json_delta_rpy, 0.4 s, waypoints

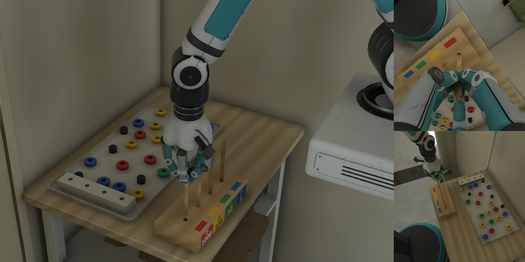R 415 199 166, 0 0 -100, 100 -5 0, 3, tips 0 -10 146, 8 -2 147, 5 7 147, -6 8 146, -10 -3 146. Base. Camera -53 1099 915, 38 -76 -53, -89 -46 3

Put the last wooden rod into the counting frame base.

{"arm": {"position": {"x": 0.8, "y": -0.7, "z": -8.7}, "rotation": {"roll": 0.0, "pitch": 0.1, "yaw": 0.0}, "grip": 0.17, "thumb": {"thumb_x": 0.0, "thumb_y": 23.7, "thumb_z": -17.5}, "index": {"index_x": -33.9, "index_y": 10.9, "index_z": -31.7}, "middle": {"middle_x": -21.9, "middle_y": -28.1, "middle_z": -32.0}, "ring": {"ring_x": 19.8, "ring_y": -27.8, "ring_z": -28.6}, "little": {"little_x": 34.0, "little_y": 8.1, "little_z": -29.0}}, "base": {"forward": -0.1, "left": 0.2, "turn_left": 0.0}}
